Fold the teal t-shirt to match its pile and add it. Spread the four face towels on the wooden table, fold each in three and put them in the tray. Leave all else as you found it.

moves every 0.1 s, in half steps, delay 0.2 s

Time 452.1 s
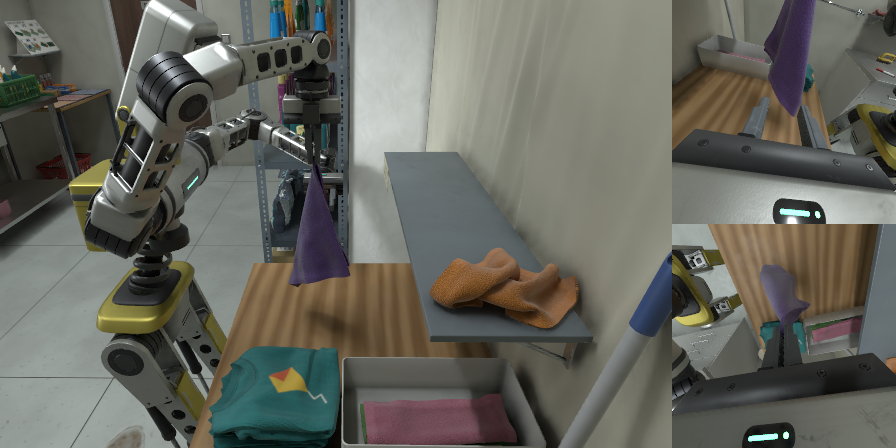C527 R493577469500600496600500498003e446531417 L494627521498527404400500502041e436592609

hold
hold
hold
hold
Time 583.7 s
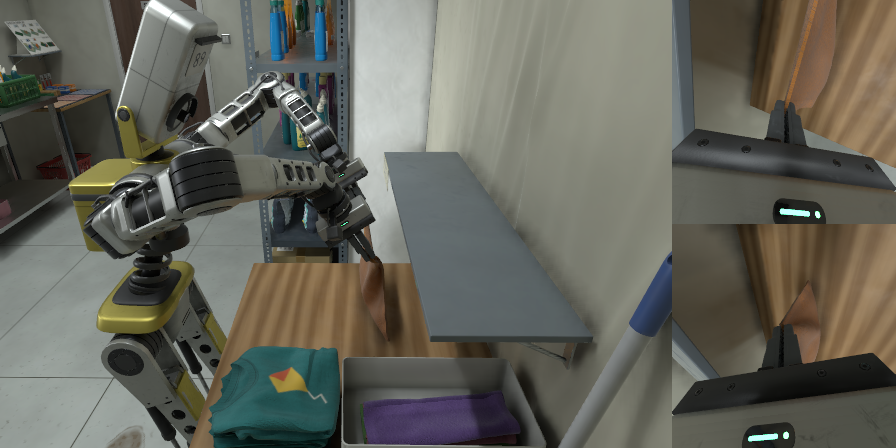C527 R522628457551586511415552488003e461557392 L523628515551583478415553502003e458561586

R470532496e506536483 L471532504
R468530496e504528486 L467532504500498502500
R466530498498502502500e504528486 L463530503502498502500e500522512
R464528497e504534486 L461528503e500532516
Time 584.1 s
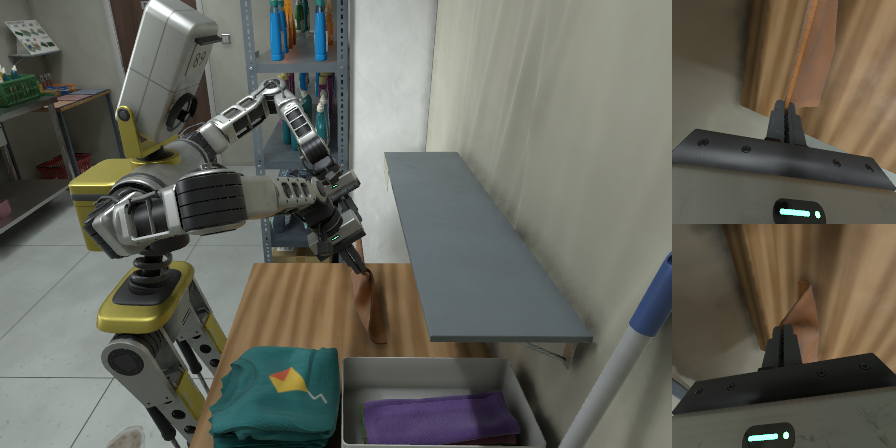C527 R516636457550586512415551488003e462564388 L518635515551583477415552502003e459566588

R462530499500500502500e504542482 L463528503502500502500
R462530499500500502500e505560478 L463528503
R462530497e503574476 L463530503500498502500
R464530495498500502500e501580480 L463532503499498504500
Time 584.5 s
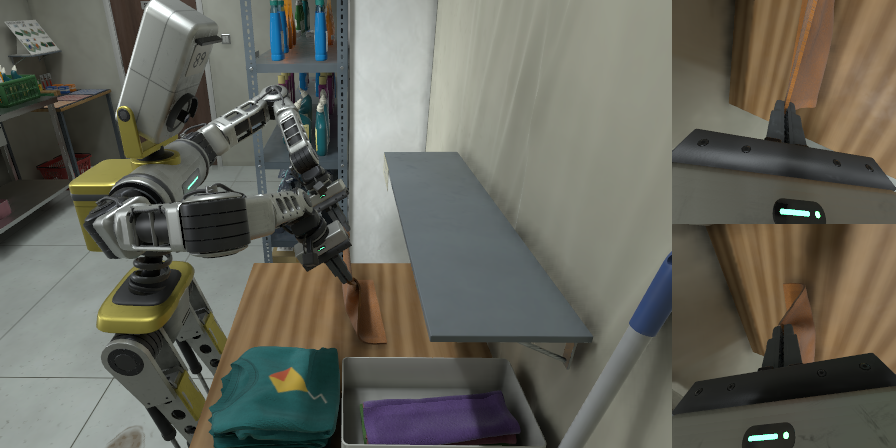C527 R509642458549587512414550488003e463572385 L510642515550584478414551502003e459571590

R466528498498500502500e498578482 L465528504
R468528498500502502500e498572488 L465528504502500502500
R466528496500502502500e491566489 L465530505
R466530496e491564495 L465530505502498502500
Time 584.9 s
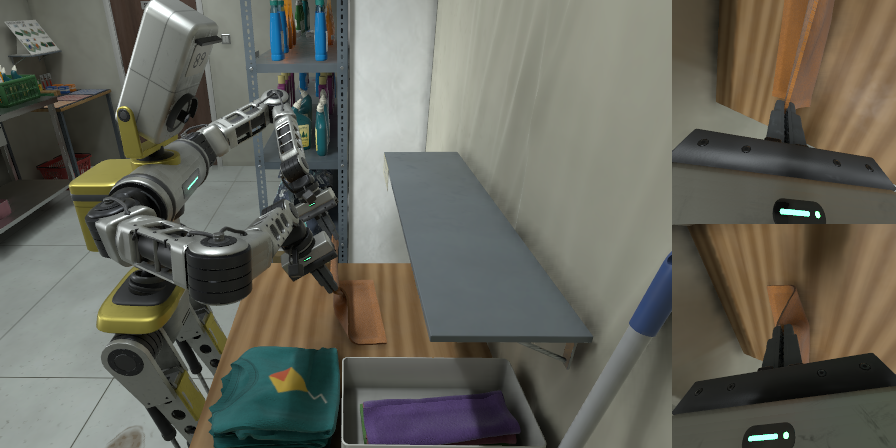C527 R502648458547587512414549487003e464588381 L503647515548585477413550502003e459574592

R466530498498500502500e489560494 L465528504e501530508
R466528498e488556496 L465528504502500502500e498538512
R468526496500502502500e486550496 L467528506e499534510
R472524496500502502500e486542498 L471524504
